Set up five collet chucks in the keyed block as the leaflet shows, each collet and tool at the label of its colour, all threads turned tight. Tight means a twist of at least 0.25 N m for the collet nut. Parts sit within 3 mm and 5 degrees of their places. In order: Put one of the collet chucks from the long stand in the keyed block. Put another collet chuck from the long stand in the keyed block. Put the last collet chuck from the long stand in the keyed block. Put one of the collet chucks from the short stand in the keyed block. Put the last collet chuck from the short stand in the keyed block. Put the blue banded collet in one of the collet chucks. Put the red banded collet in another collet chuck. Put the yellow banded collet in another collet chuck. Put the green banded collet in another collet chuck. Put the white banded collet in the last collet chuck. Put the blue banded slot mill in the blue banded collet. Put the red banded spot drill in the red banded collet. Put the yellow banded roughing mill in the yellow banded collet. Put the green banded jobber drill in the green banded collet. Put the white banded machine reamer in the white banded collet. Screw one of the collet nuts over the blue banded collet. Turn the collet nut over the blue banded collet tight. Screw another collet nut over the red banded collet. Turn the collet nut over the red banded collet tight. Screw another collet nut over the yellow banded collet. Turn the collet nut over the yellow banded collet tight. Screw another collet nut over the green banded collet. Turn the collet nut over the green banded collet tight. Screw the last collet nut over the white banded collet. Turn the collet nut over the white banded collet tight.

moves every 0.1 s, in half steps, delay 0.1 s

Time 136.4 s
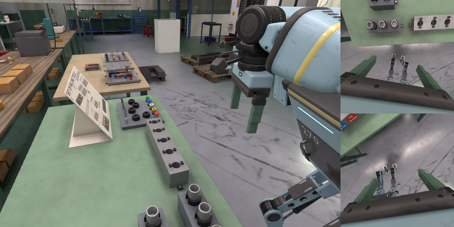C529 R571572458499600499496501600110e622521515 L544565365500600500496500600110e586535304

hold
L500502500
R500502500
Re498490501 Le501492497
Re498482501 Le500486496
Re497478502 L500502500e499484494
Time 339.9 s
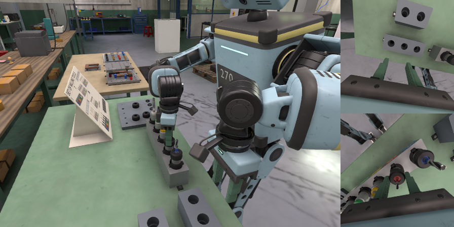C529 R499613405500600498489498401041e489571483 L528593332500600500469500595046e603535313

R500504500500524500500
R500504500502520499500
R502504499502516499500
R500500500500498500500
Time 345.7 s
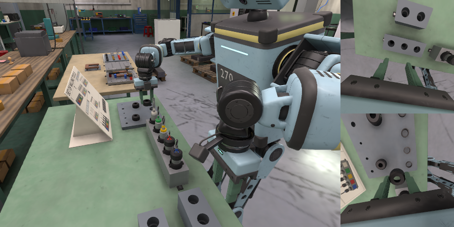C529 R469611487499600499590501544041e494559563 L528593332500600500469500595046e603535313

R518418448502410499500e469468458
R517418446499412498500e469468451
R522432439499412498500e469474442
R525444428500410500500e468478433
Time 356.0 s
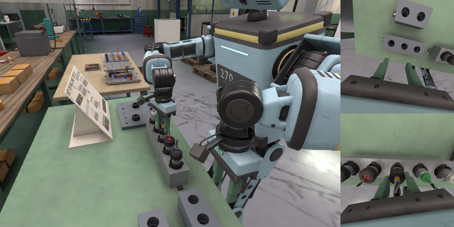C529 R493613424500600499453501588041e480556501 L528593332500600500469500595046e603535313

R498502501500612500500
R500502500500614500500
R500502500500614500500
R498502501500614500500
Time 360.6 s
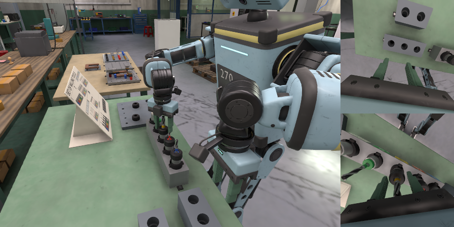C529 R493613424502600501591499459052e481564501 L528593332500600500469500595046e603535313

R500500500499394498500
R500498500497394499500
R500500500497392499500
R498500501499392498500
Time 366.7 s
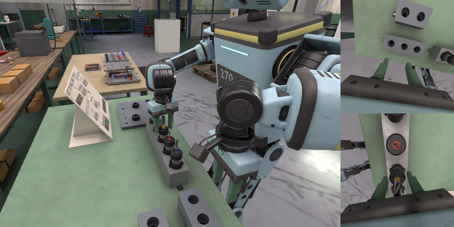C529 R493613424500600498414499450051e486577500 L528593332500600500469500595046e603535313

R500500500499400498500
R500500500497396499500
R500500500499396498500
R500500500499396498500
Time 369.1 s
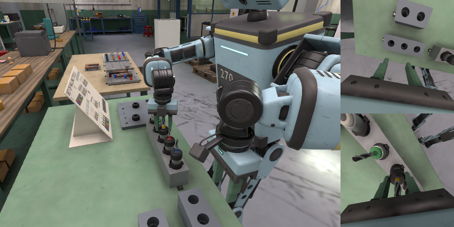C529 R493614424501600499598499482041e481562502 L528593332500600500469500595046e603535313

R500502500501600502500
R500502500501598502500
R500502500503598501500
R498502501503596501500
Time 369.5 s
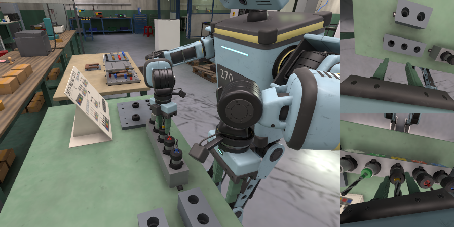C529 R493614424500600498559498419041e481565502 L528593332500600500469500595046e603535313

R498502501503570501500
R498502501503540501500
R498502501503526501500
R498504501503524501500
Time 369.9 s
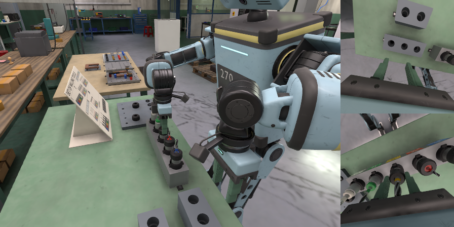C529 R493614424500600498517498401041e482568502 L528593332500600500469500595046e603535313

R498504501502522499500
R498502501502522499500
R500502500503524501500
R500502500501524502500
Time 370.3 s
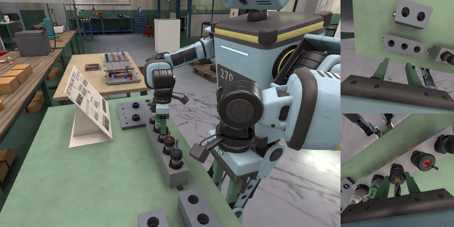C529 R493614424500600498499498400041e483569501 L528593332500600500469500595046e603535313

R498502501500522500500
R498502501502522499500
R498502501502518499500
R500502500502512499500
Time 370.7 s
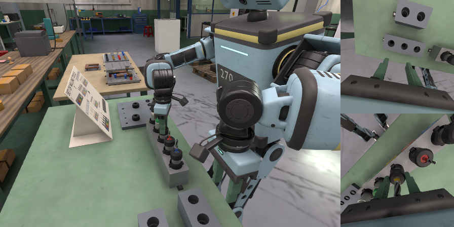C529 R493614424500600498484499401041e483570501 L528593332500600500469500595046e603535313

R500502500500510500500
R500500500500496500500
hold
hold
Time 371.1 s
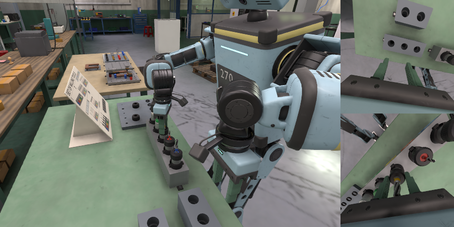C529 R493614424500600499483499402041e483570501 L528593332500600500469500595046e603535313

R500500500500500500500
hold
R500500500500500500515
hold
hold
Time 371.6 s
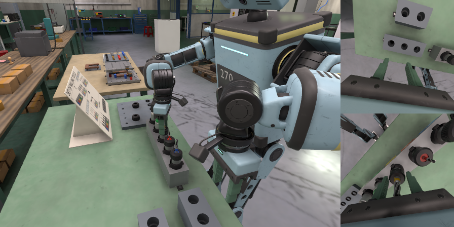C529 R493614424500600499483499402055e483570501 L528593332500600500469500595046e603535313

hold
R500492500
R500476500
R500454500500496500500e492466498
R499434498500492500500e485440497
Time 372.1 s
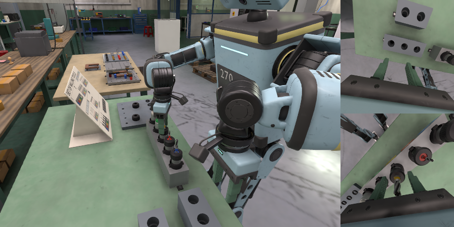C529 R493611424500600499483499402056e483569501 L528593332500600500469500595046e603535313

R495422503500482500500e483422503
R490420515500468500500e485424513
R477434536500460500500e489446537
R463466563499456498500e490476563
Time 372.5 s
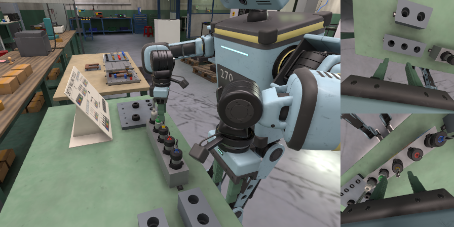C529 R492595425500600499498499400056e479553502 L528593332500600500469500595046e603535313

R449488580499454498500
R446496587500454500500
R446498587500454500500
R448500586500454500500
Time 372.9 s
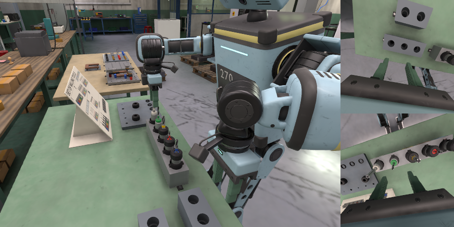C529 R483591439500600499527499404056e478550519 L528593332500600500469500595046e603535313

R448502586501454502500
R447508584501454502500
R449524580500454500500
R452546574500454500500
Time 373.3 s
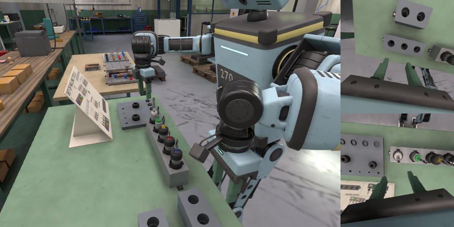C529 R471591458499600499559499419056e481551537 L528593332500600500469500595046e603535313

R459564565501452502500
R466576557501452502500
R469582550500454500500
R471582549500454500500
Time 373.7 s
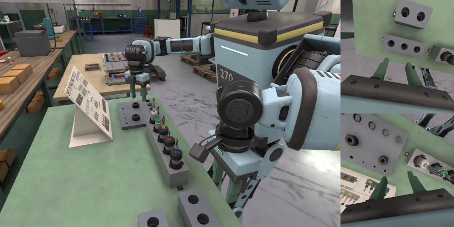C529 R460604475499600499586500449056e485556549 L528593332500600500469500595046e603535313

R472582548498454501500
R474578543498458501500
R481566532501468502500
R488548519501480502500
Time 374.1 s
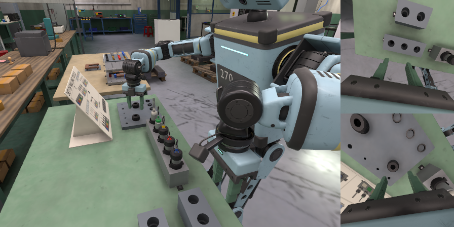C529 R454622485500600498598500481056e489562555 L528593332500600500469500595046e603535313

R494530510
hold
R500502500500500500500
hold
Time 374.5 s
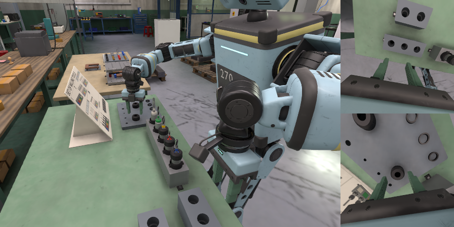C529 R452630488499600499599501490056e490564555 L528593332500600500469500595046e603535313

hold
R502512499500498500500
R502526499500496500500
R502530499500496500500
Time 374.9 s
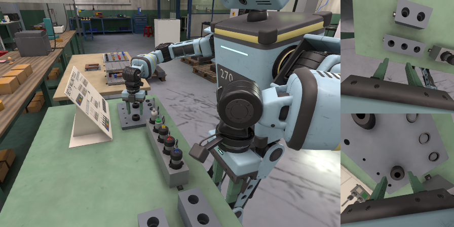C529 R452632487499600499600500491056e490564555 L528593332500600500469500595046e603535313

R500526500500498500460
R500516500500500500460
R500506500500500500460
R500500500500500500490
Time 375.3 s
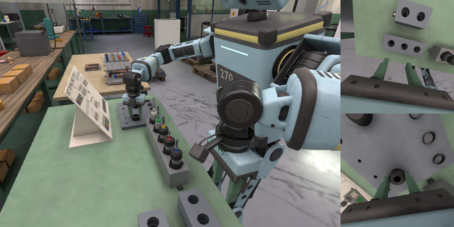C529 R452636487500600499600500493041e491567554 L528593332500600500469500595046e603535313

R502498499500500500490
R501484497500500500490
R501464497500496500500
R507444489500476500500
R514434480500452500500
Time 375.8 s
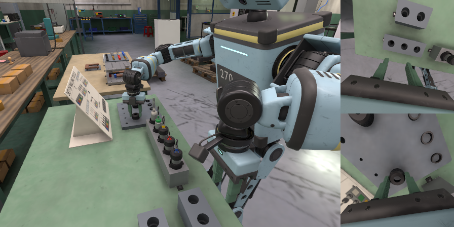C529 R452632487500600499600500494041e490565555 L528593332500600500469500595046e603535313

R517430474500432500500
R522432471499420498500
R525436467499416498500
R524436465500416500500
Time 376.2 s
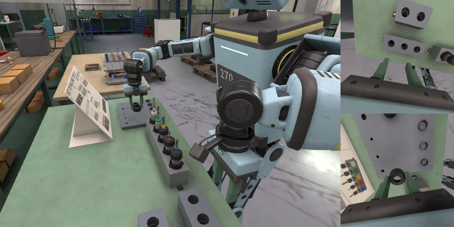C529 R456619483499600499594501534041e488559554 L528593332500600500469500595046e603535313

R526436464502416499500
R527438463501414497500
R526438462499414498500
R526438462498416501500e486468471
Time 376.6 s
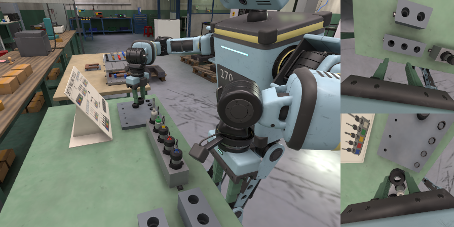C529 R462604474500600500547500588041e485554549 L528593332500600500469500595046e603535313

R528440461500416500500e485466470
R532446459500416500500
R537464451500416500500
R541480444500416500500
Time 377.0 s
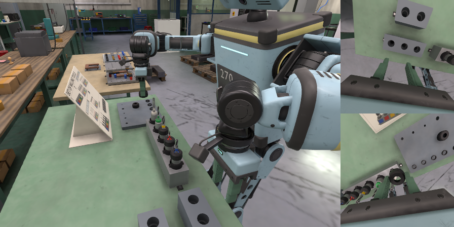C529 R469591466499600500484500599041e482548542 L528593332500600500469500595046e603535313

R546492439500416500500
R545496437498414501500
R546500439497416499500
R543504443499422498500
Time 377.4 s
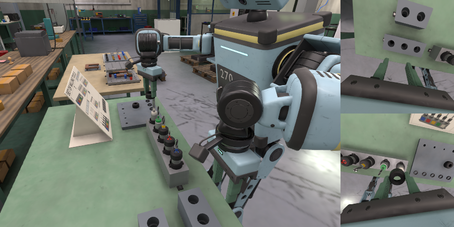C529 R479588453499600500427499568041e479547530 L528593332500600500469500595046e603535313

R534510455500444500500
R522512471498470501500
R511508487
R502504496500498500500
